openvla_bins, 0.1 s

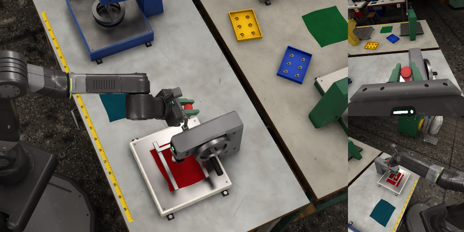R 58 -27 1610, 71 -2 71, 41 82 -39, 27. Camera 2580, 5 -45 -89

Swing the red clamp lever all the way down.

120 131 127 129 129 128 1
